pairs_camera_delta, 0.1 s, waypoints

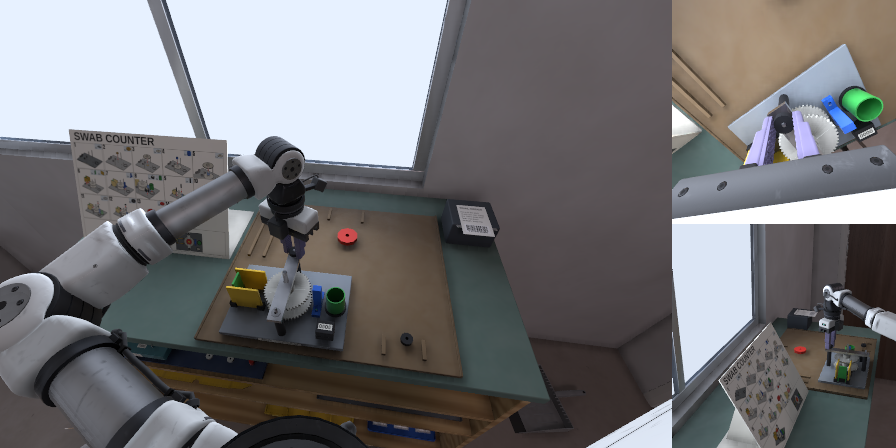R -92 56 637, 0 73 69, 86 34 -37, 23. Base. Head -20 43. Camera 595, 0 -73 -69

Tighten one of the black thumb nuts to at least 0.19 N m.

position x=+0 y=+0 z=+0 rotation rx=+0.0 ry=+0.3 rz=+0.3 grip=+12 | base forward=+0 left=+0 turn_left=+0.0 | head pan=-0.1 tilt=+0.0
